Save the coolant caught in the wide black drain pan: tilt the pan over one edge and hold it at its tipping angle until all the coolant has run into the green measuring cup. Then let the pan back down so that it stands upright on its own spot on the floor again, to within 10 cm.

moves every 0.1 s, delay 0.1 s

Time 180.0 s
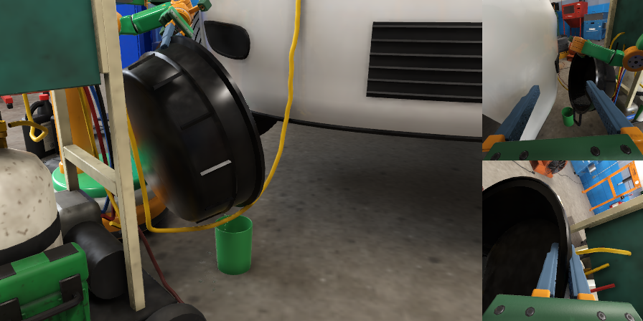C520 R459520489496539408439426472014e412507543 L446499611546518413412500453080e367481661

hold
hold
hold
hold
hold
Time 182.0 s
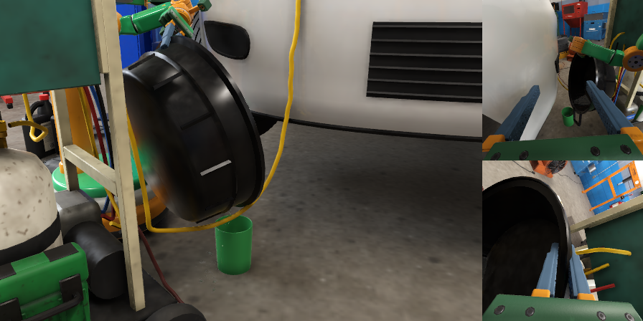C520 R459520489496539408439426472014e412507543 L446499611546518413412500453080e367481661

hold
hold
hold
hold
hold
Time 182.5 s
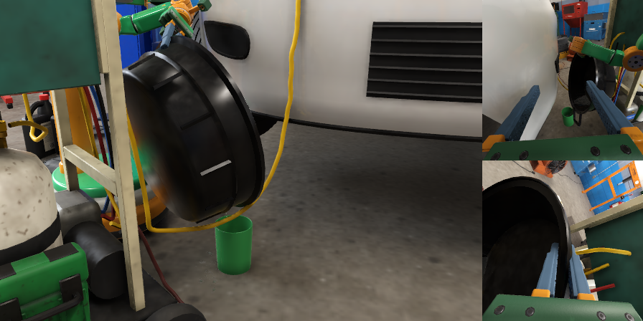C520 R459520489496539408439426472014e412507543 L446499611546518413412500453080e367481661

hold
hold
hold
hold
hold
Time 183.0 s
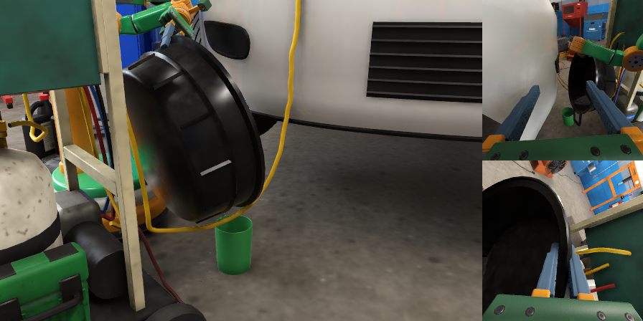C520 R459520489496539408439426472014e412507543 L446499611546518413412500453080e367481661

hold
hold
hold
hold
hold
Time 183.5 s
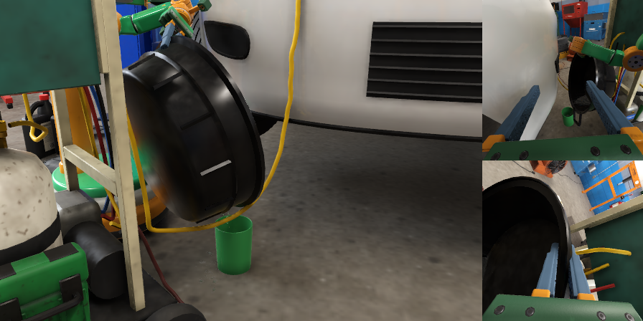C520 R459520489496539408439426472014e412507543 L446499611546518413412500453080e367481661

hold
hold
hold
R500497501
R502497502
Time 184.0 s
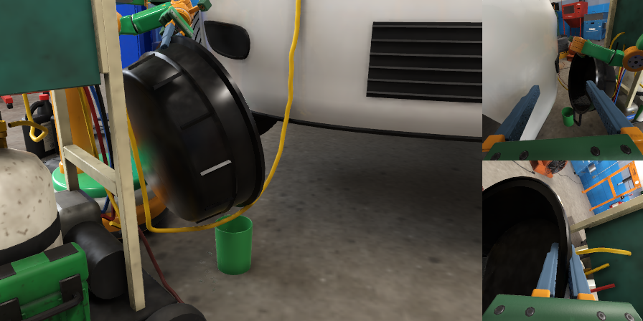C520 R459520489496539408439426472014e412507543 L446499611546518413412500453080e367481661

R504498504
R505499505
R505500505500499500500
R505500504
R504500503
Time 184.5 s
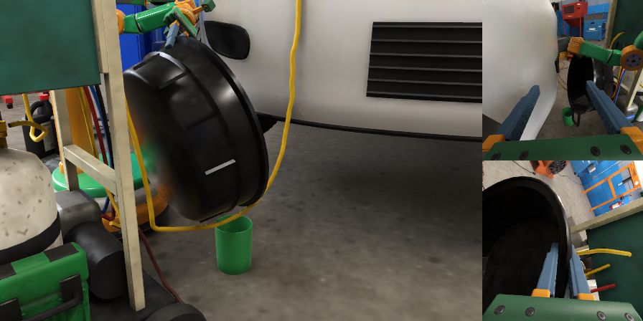C520 R462521491496539408440425472014e414506544 L446499611546518413412500453080e367481661

R503500503
R501499502500499500500
R500498501
R500498500499499500500
R501498500498499500500
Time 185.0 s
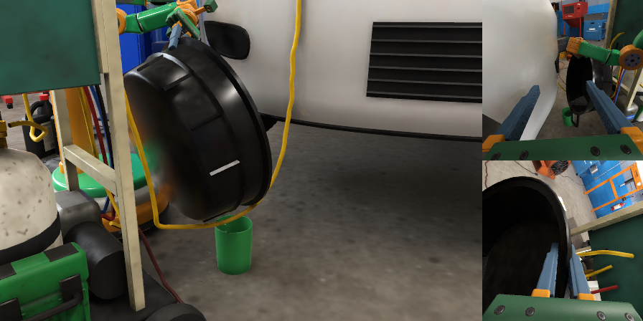C520 R463521491497538408440425471014e415506544 L446499611546518413412500453080e367481661

R501498501499499501500
R502498501500499501500
R502498500499498500500
R502498500
R502497500499498500500
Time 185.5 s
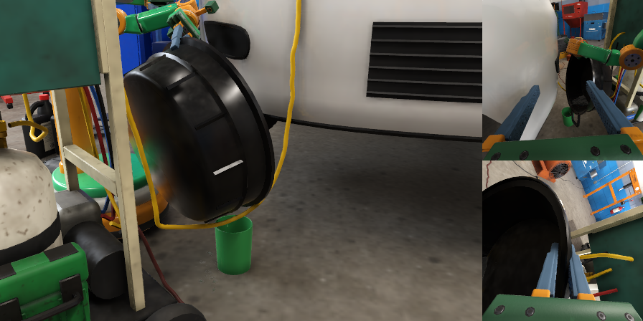C520 R465521491499537407441425470014e415506544 L446499611546518413412500453080e367481661

R502497500500498501500
R502497500499498500500
R503497500497498500500
R503497500498498500500
R503498500500497501500
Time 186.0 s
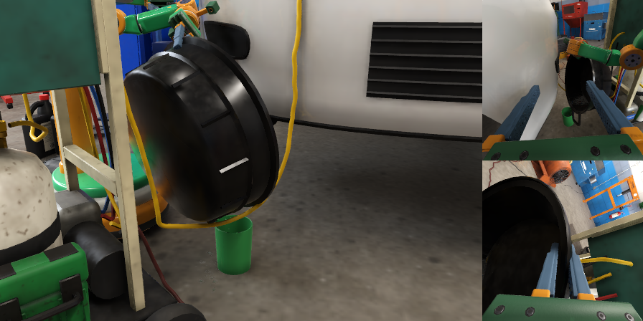C520 R466520491502536407443424469014e415506544 L446499611546518413412500453080e367481661

R503497500
R503497500498498500500
R503497500498497501500
R503497500499496501500
R503497501
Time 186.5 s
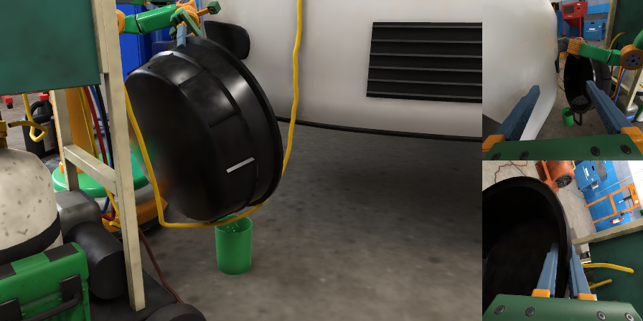C520 R469520491507537407447423465014e414506543 L446499611546518413412500453080e367481661

R504497501498498500500
R504497501499497501500
R503497501499497501500
R503497500498497500500
R503497500497497500500
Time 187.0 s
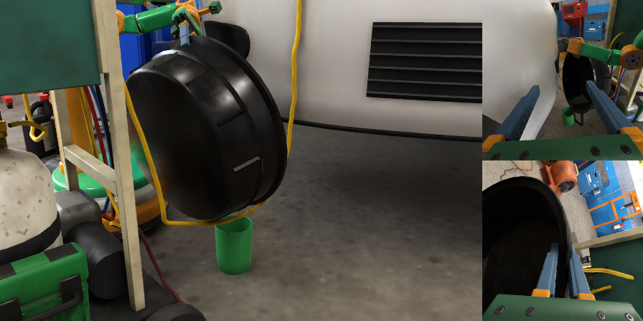C520 R471519491512534407449422465014e414506542 L446499611546518413412500453080e367481661

R503498501500497501500
R503497501499498501500
R503496500498498500500
R503497500497498500500
R503498501499497501500
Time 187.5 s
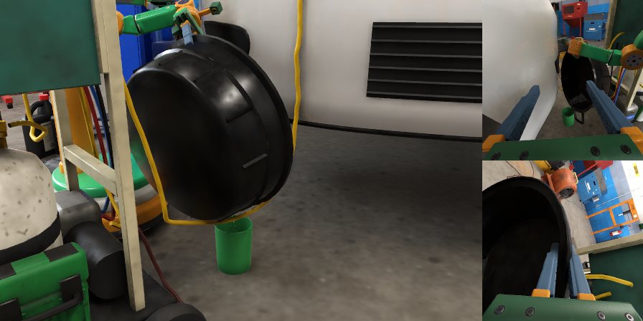C520 R473519491515533407452420463014e414507542 L446499611546518413412500453080e367481661

R503497502499497500500
R502497501499497500500
R503497501498498500500
R503497501498497501500
R503497501499497501500
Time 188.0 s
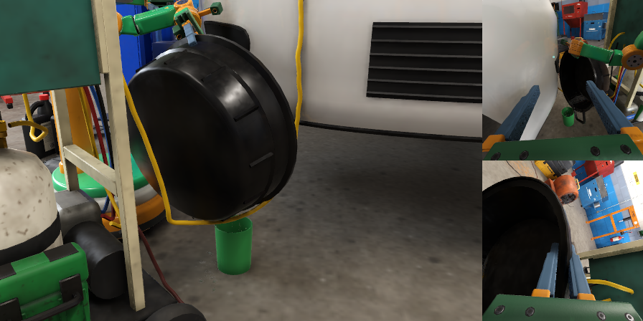C520 R475519491520532408454420462014e413507541 L446499611546518413412500453080e367481661

R503498501499497501500
R503497501497498500500
R503497501498497500500
R502497501500496501500
R503496501499497501500
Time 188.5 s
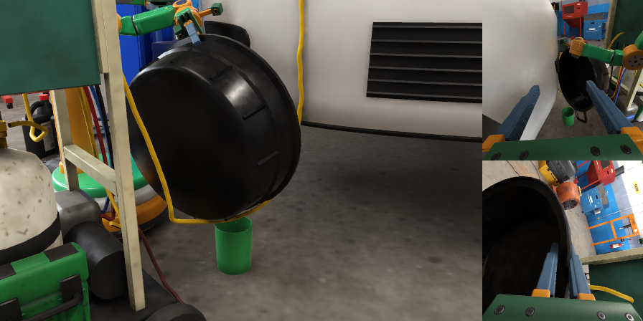C520 R477518491526534409459419458014e412507540 L446499611546518413412500453080e367481661

R503496501497497500500
R503497501498497501500
R503498502499497501500
R502496501497497499500
R502497501498497499500
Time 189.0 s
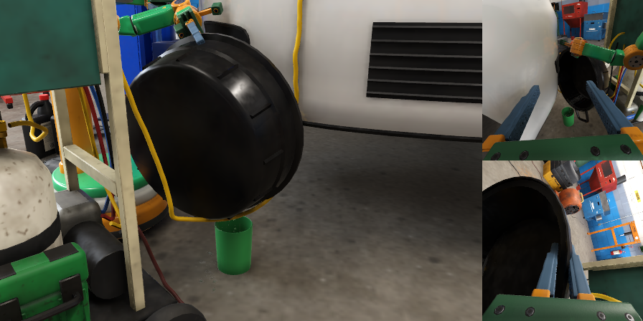C520 R480517491531530410461418459014e411508539 L446499611546518413412500453080e367481661

R502498502499498502500
R503497502498498501500
R503497502497496499500
R502497502
R501498502499499502500
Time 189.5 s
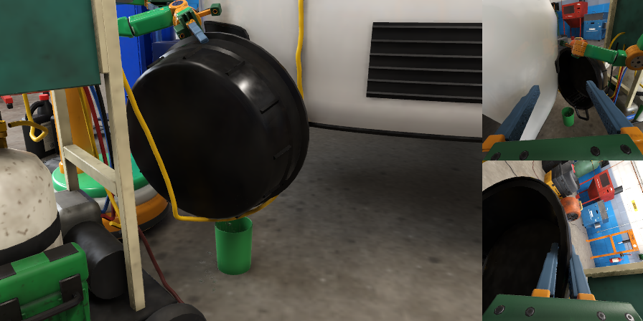C520 R481517492535530411464417458014e410508538 L446499611546518413412500453080e367481661

R502497502498498501500
R502497502497497499500
R501497501498497500500
R501497502
R501497502498498501500
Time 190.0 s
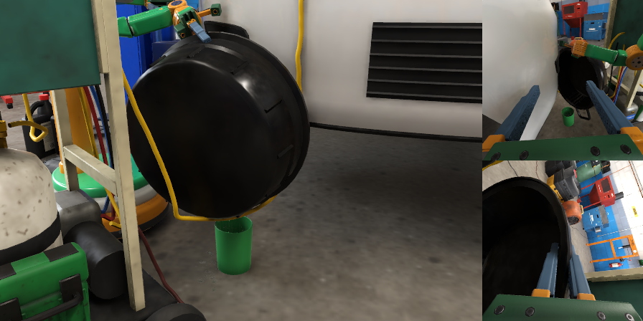C520 R483517493539529413467416457014e410508537 L446499611546518413412500453080e367481661

R502497502498498500500
R502497502498497500500
R501497502498498500500
R501497502497498500500
R501498502498498501500
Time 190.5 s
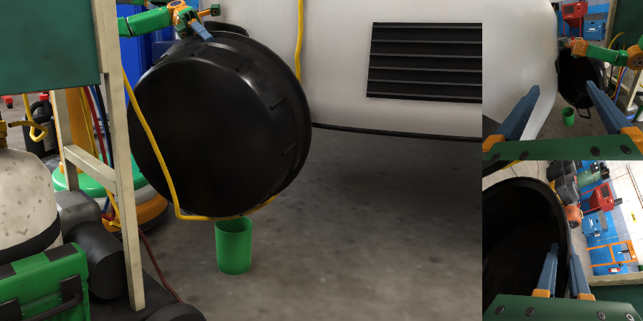C520 R484516494542527414469415458014e409508537 L446499611546518413412500453080e367481661

R501497502498498500500
R501497502499498500500
R501497502498498500500
R501497502
R500497502497499499500
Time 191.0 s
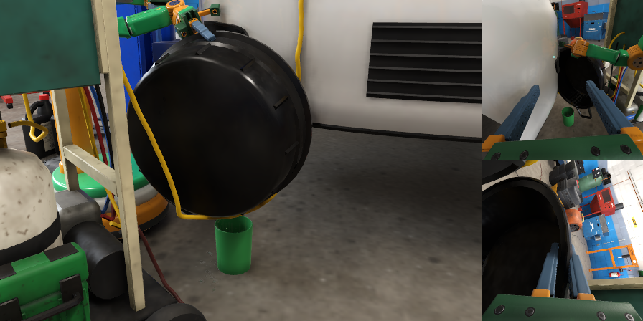C520 R485516495545526415470414458014e409508536 L446499611546518413412500453080e367481661

R500498502499498501500
hold
R499497500498500499500
hold
hold
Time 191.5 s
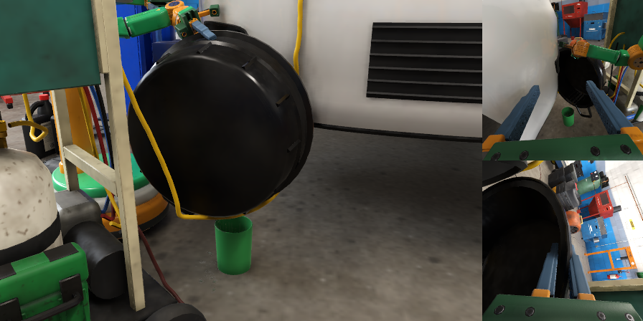C520 R485516495547525415471414458014e408508535 L446499611546518413412500453080e367481661

R499498501
hold
hold
hold
hold
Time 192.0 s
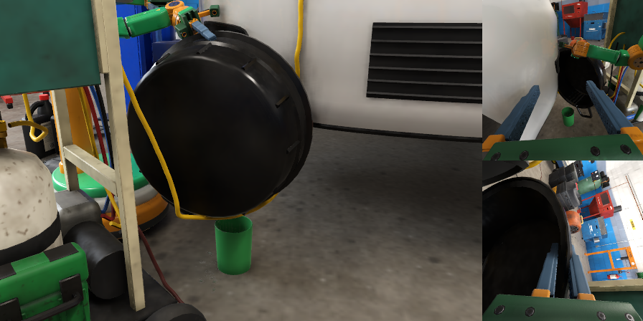C520 R485516495546527416472414457014e408508535 L446499611546518413412500453080e367481661

hold
hold
hold
hold
hold
